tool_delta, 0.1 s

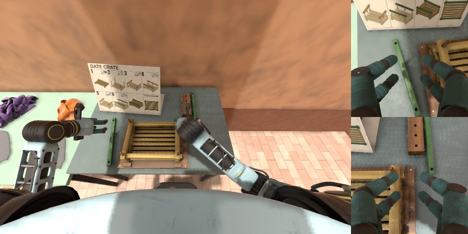R 48 525 300, 0 81 58, 100 0 -1, 32, tips 19 -25 131, 19 23 131, -19 23 131, -19 -24 131. L -358 503 280, 9 82 57, 99 0 -15, 38, tips 19 27 131, 19 -27 131, -19 -27 131, -19 27 131. Base. Head 0 57. Camera 1488, 0 84 54, 100 0 0

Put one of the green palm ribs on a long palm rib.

R520546556501499499504t500499500i500503501m500503501r500497501 L500500500500500500501t500499500i500500500m500500500r500500500 B500500500
